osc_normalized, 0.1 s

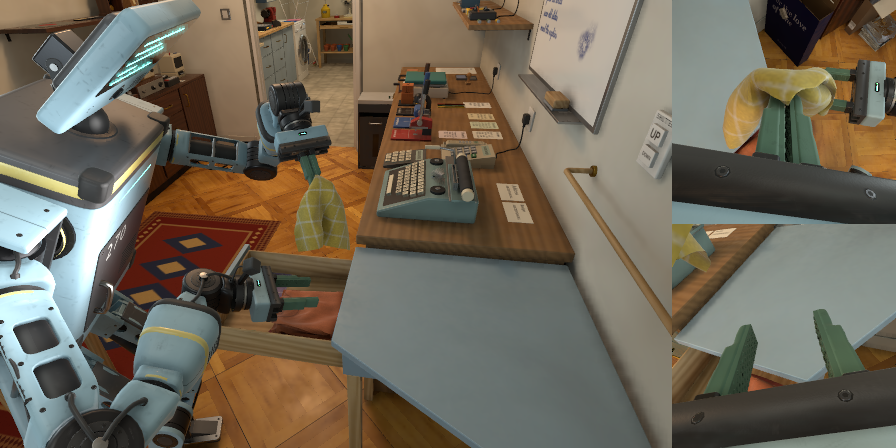R 501 -132 912, 91 27 -31, 26 -96 -5, 50. L 530 2 1089, 25 -70 -67, -94 -34 0, 2. Base. Camera 546 -725 1459, 3 84 -55, 100 -5 -4

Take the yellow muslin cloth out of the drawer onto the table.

[-0.017, -0.028, 0.020, 0.031, 0.001, 0.090, 0.10, 0.000, 0.000, 0.000, 0.000, 0.000, 0.000, 1.00, 0.000, 0.000, 0.000]
